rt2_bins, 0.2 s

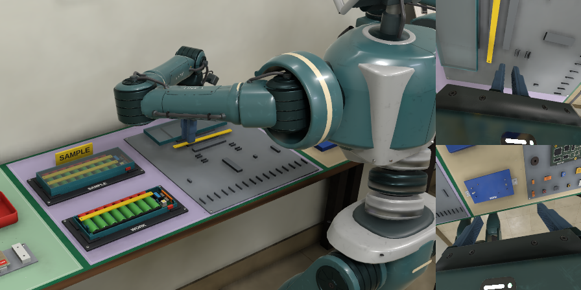R 313 -321 221, -1 -1 -100, -1 -100 1, 110. L 466 155 62, -1 0 -100, -100 4 1, 15. Base. Camera -739 1025 934, 67 -54 -52, -60 -80 5

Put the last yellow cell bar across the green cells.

0 128 128 128 128 128 128 0 143 90 126 129 128 127 221 128 128 128
